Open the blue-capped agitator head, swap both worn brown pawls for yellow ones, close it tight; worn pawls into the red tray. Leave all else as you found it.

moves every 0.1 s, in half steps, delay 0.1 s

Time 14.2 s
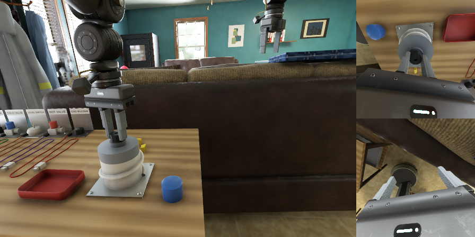C520 R602502455500600500577500564110e661420441 L462548350500600500401500517028e461457293

L500498500500370500500e500502500
L500498500500370500500e500502500
L500498500500374500500e502494502
L500498500500392500500
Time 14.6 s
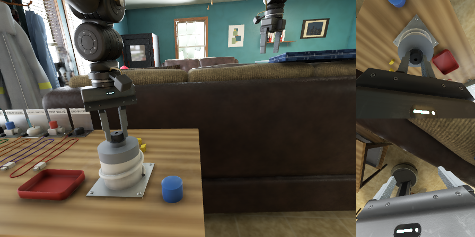C520 R602502455500600500577500564110e661420441 L462548350500600500424500435028e461457293

L500498500500414500510
L500498500500450500500
hold
L502500500500496500500
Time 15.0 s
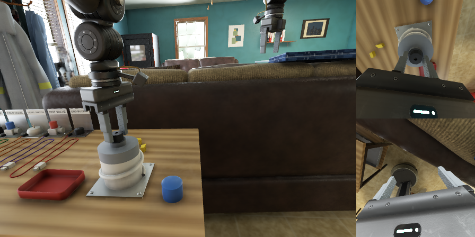C520 R602502455500600500577500564110e661420441 L462547350500600500456500410038e461458292

hold
hold
hold
L500500500500538500500e502488500
L500500500500578500500
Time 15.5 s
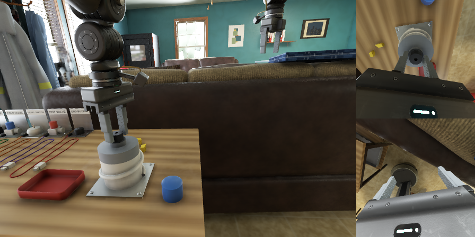C520 R602503455500600500577500564110e661420441 L462547350500600500455500411038e461458293

L500500498500608500500
L500500498500622500500e504484503
L500500500500628500500
L500498500500630500500
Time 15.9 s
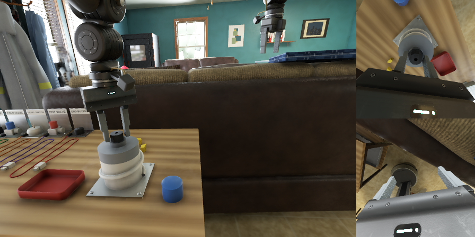C520 R602503455500600500577500564110e661420441 L462548350500600500406500465038e462454293

L500498500500630502500e505484507
L500498500500630502500
L500500500500630500500
L500500500500630500500e500502500
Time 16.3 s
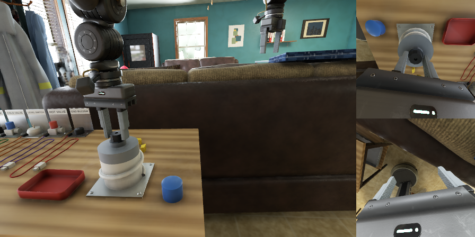C520 R602503455500600500577500564110e661420441 L462547350500600500414500552038e463452294

L500500500500630500500
L500500498500630500500
L500500500500630500500e500502502
L500500500500630502500
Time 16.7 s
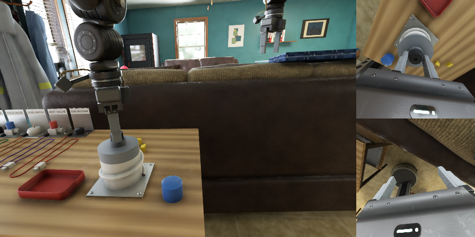C520 R602503455500600500577500564110e661420441 L462547350500600500487500599038e463452294

L500500500500630502500
L500500500500630500500e500502500
L500500500500630500500
L500500498500630500500
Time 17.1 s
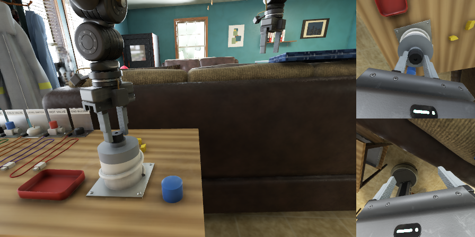C520 R602503455500600500577500564110e661420441 L462548350500600500569500572038e463452294

L500498500500630500500e498502498
L502498500500630500500
L500500500500630500500
L500500500500630500500e500502500
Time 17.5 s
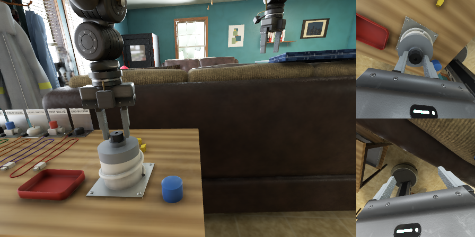C520 R602502455500600500577500564110e661420441 L462547350500600500600500491038e463452294

L500500500500630500500
L500500498500626500500
L500500500500612500500e500500500
L500500500500590500461
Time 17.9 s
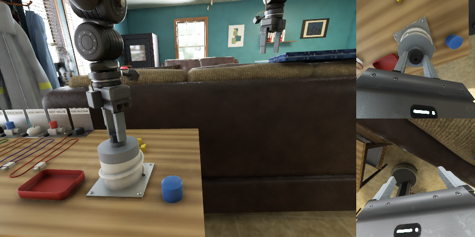C520 R602503455500600500577500564110e661420441 L462547350500600500557500418038e463452294

L500500500500554500500
hold
L500500500500504500500
L500500500
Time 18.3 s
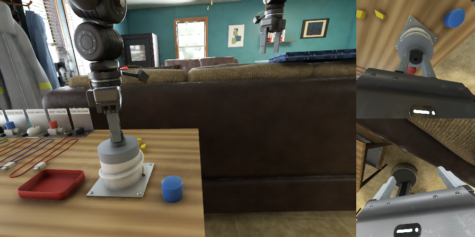C520 R602503455500600500577500564110e661420441 L462547350500600500528500404029e463452294

hold
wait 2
L500500500500462500500
L500500500500424500500
L500500500500392500500
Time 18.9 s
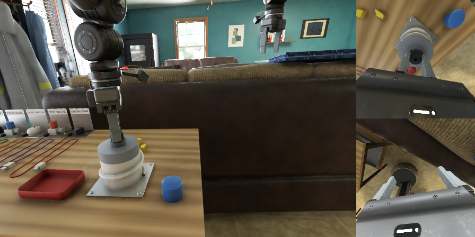C520 R602503455500600500577500564110e661420441 L462547350500600500542500409028e463453294

L500500500500380500500
L500500500500370500500
L500500500500370500500
L500500500500370500500
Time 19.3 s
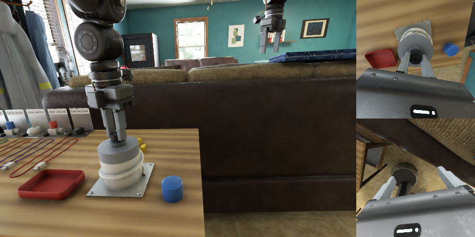C520 R602503455500600500577500564110e661420441 L462547350500600500595500470028e462457293

L500500500500370500500e500498500
L500500500500370500500e502490502
L500500500500370500500
L500500500500370500500e498506498
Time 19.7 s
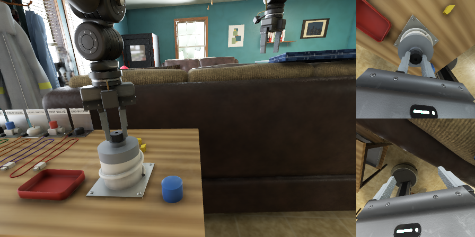C520 R602502455500600500577500564110e661420441 L462547350500600500583500555028e462457293

L500500500500368500500e502494502
L500500500500368500500
L500500500500370500500
L500500500500368500500e500496498
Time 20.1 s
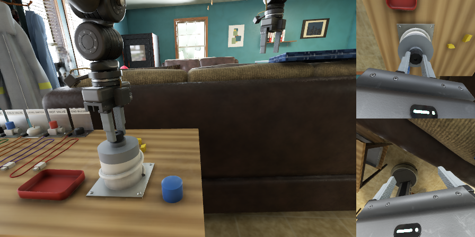C520 R602503455500600500577500564110e661420441 L462547350500600500509500600028e461458293

L500500500502370500500
L500500500500370500500e500500500
L500500500500370500500e499502496
L500500500502370500500e502492500
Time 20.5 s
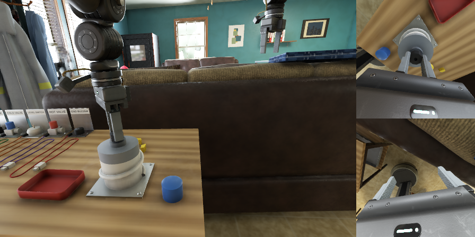C520 R602502455500600500577500564110e661420441 L462547350500600500428500569028e462457293

L500500500500370500500
L500500500500370500500
L500500500500370500500e500494498
L500500500500370500500
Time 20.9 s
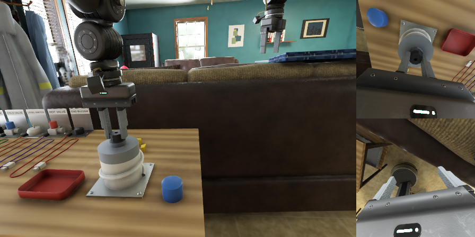C520 R602503455500600500577500564110e661420441 L462547350500600500401500487028e462457293

L500500500500372500500e500498500
L500500500500388500500
L500500500500410500510
L500500500500446500500
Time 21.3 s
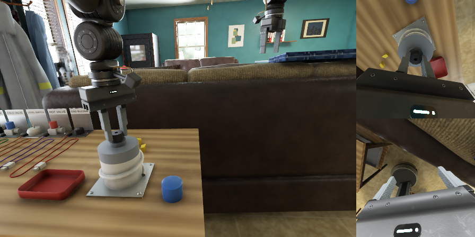C520 R602503455500600500577500564110e661420441 L462547350500600500442500419028e461458292

hold
hold
hold
hold
L500498500500538502500
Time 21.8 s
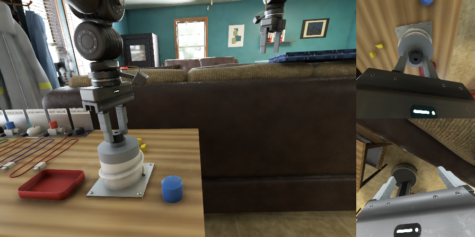C520 R602503455500600500577500564110e661420441 L462547350500600500455500411038e461458292

L500498500500576502500e503488505
L500500500500608500500
L502500500500622500500
L500500500500628500500e504482503
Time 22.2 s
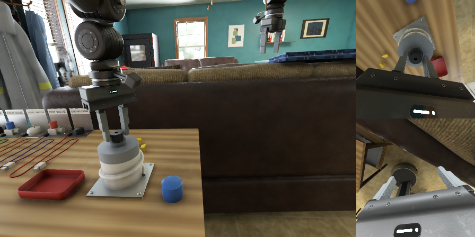C520 R602503456500600500577500564110e661420441 L462547350500600500416500446038e462457293

L500500500500630500500
L500498500500630500500
L502500500500630500500e505482505
L500500500500630500500
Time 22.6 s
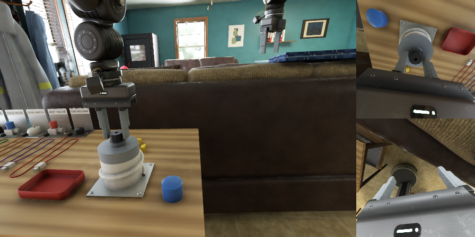C520 R602503455500600500577500564110e661420441 L462547350500600500405500532038e462453294

L500500500500632500500
L500498500500630500500e500502502
L500500498500630502500
L500500498500630502500
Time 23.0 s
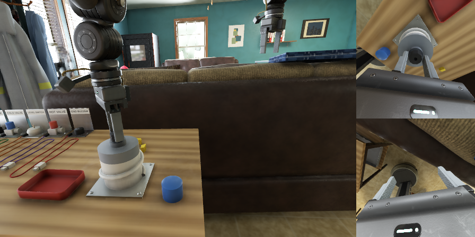C520 R602502455500600500577500564110e661420441 L462547350500600500466500594038e463452294

L500500500500632500500e500502500
L500498502500632500500
L500500500500630500500
L500500498500630500500e498502498
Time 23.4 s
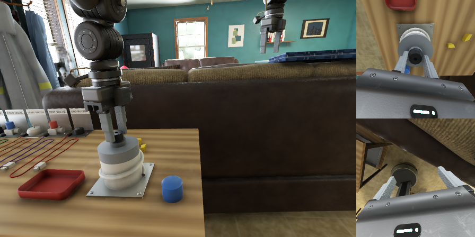C520 R602503455500600500577500564110e661420441 L462547350500600500552500585038e463451294

L500500498500632500500
L500500500500632500500
L500500500500630500500e500502500
L502500500500630500500
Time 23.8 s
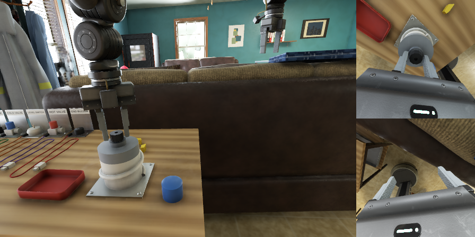C520 R602503455500600500577500564110e661420441 L462547350500600500599500512038e463451294

L500500500500630500500
L500498500500630500500e500502502
L500500500500628500500
L500500498500614500500
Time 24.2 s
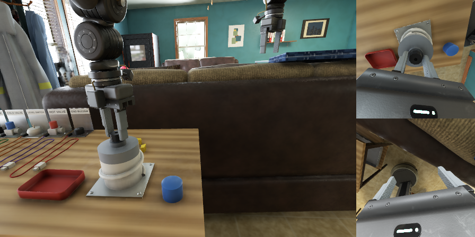C520 R602502455500600500577500564110e661420441 L462547350500600500572500431038e463452294

L500500500500590500461
L500498500500554500500
L500500500
hold
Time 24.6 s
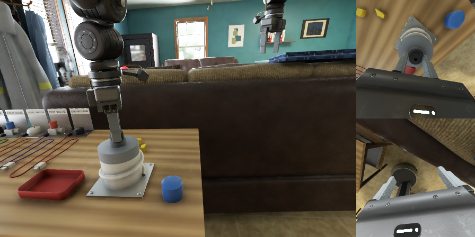C520 R602503455500600500577500564110e661420441 L462547350500600500527500404029e463451294

hold
hold
L500500500500462500500
L500500500500424500500
L500500500500392500500
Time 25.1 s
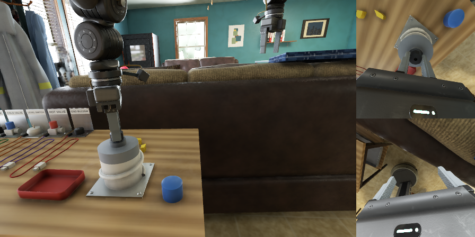C520 R602503455500600500577500564110e661420441 L462547350500600500541500409028e463452294

L500500500500378500500
L500500500500370500500e497512495
L500500500500370500500
L500500500500370500500
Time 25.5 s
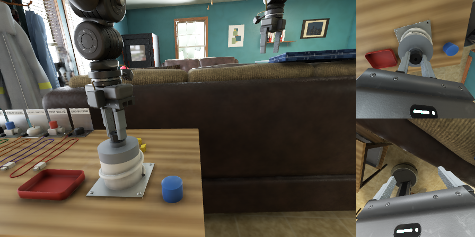C520 R602503455500600500577500564110e661420441 L462547350500600500595500469028e462455293

L500500500500370500500
L500500498500368500500e497512495
L500500498500370500500e502494502
L500500498500370500500
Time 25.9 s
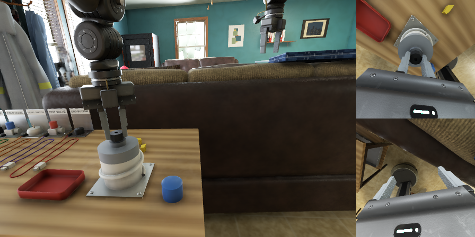C520 R602502455500600500577500564110e661420441 L462547350500600500584500555028e462457293

L500500500500368500500e500502500
L502500500500370500500e500500500
L502500500500370500500e502492502
L502500500500370500500
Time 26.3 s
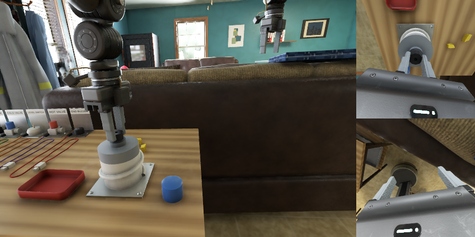C520 R602503455500600500577500564110e661420441 L462547350500600500510500600028e462456293

L502500500500368500500
L502500500500370500500e500494498
L502500500500370500500
L502500500500370500500e500500500
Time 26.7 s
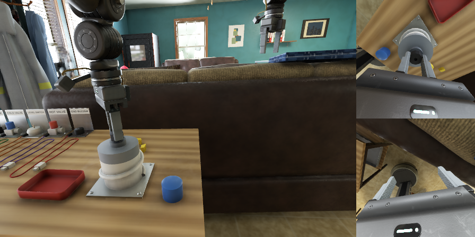C520 R602502455500600500577500564110e661420441 L462547350500600500429500570028e462456293

L502500500500368500500e500500500
L500500500500368500500e500494498
L500500500500370500500
L500500500500370500500e498508498
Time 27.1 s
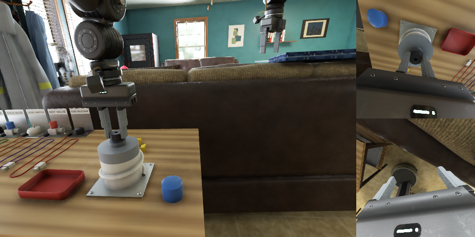C520 R602502455500600500577500564110e661420441 L462547350500600500401500488028e462457293

L500500500502372500500
L500500500502388500500e502496502
L500500500500410500510
L500500500500446500500
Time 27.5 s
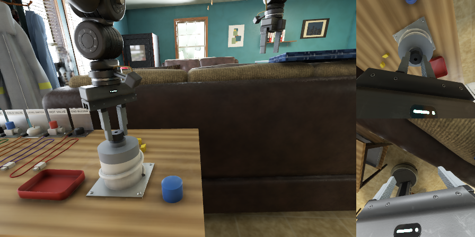C520 R602502455500600500577500564110e661420441 L462547350500600500441500419028e462457293

hold
hold
hold
hold
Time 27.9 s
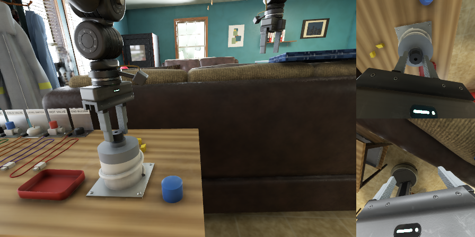C520 R602503455500600500577500564110e661420441 L462547350500600500455500411038e462457293

L500498500500538500500e502490500
L500500500500578500500
L500500500500608500500
L502500500500622500500e504484503
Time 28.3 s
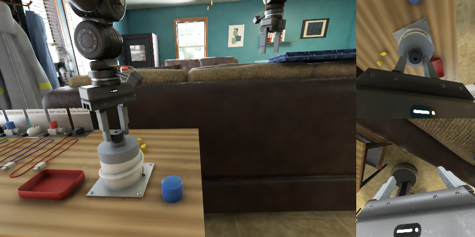C520 R602503455500600500577500564110e661420441 L462547350500600500421500438038e462456293

L500498500500628500500
L500498500500630500500e505480505
L500500500500630500500
L500500500500632500500
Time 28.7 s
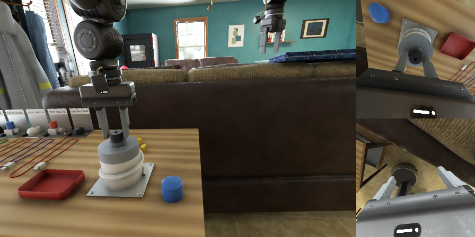C520 R602503455500600500577500564110e661420441 L462547350500600500402500522038e463452294

L500500500500632500500e500498500
L500500500500630500500
L500500500500630500500
L500500500500630500500e500500500
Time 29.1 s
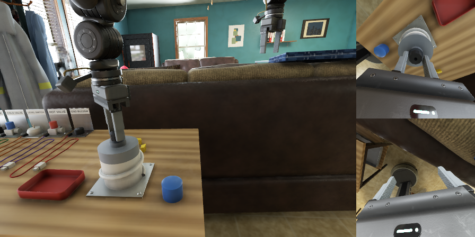C520 R602503455500600500577500564110e661420441 L462547350500600500456500590038e463451294

L500500500500632500500
L500500500500630500500
L500500500500630500500e498504498
L500498500500630500500
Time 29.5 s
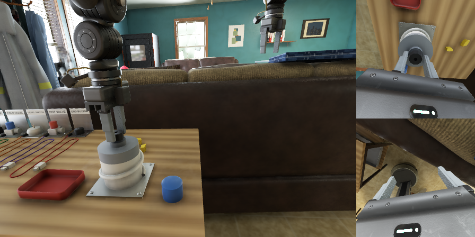C520 R602503455500600500577500564110e661420441 L462547350500600500544500590038e463451294

L500500498500628500500
L500500500500630500500e500500500
L502500500500630500500
L500500500500632500500
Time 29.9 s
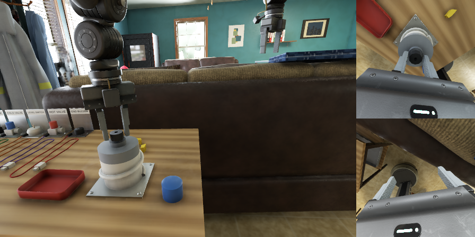C520 R602503455500600500577500564110e661420441 L462547350500600500597500523038e463452294

L500500500500632500500e499502496
L500500500500630500500
L500500500500628500500
L500498500500628500500e498502498
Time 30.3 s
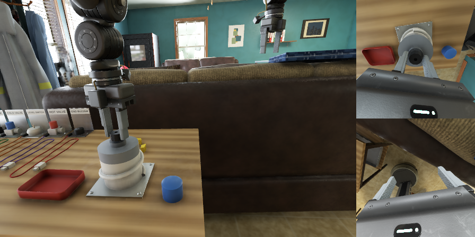C520 R602503455500600500577500564110e661420441 L462547350500600500579500439038e463451294

L500498500500614500500
L500500498500590500461
L500500498500554500500
hold
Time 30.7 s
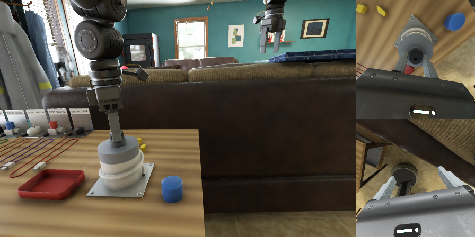C520 R602503455500600500577500564110e661420441 L462547350500600500527500404036e463451294

hold
L500500500
hold
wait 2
L500500500500462500500
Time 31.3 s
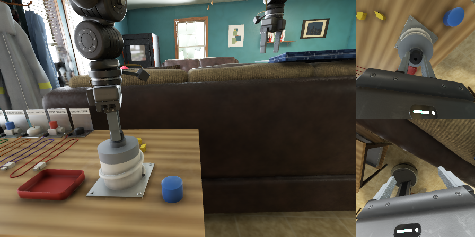C520 R602503455500600500577500564110e661420441 L462547350500600500526500403028e463451294

L500500500500422500500
L500500500500390500500
L500500500500378500500
L500500500500372500500
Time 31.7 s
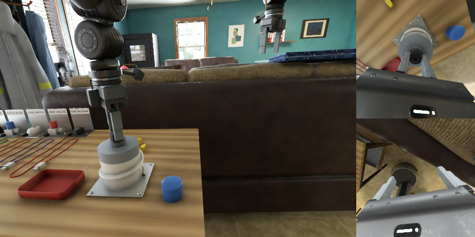C520 R602503455500600500577500564110e661420441 L462547350500600500573500431028e462454293

L500500500500372500500e497512495
L500500500500370500500
L500500500502370500500e499506496
L500500500502368500500e500496498
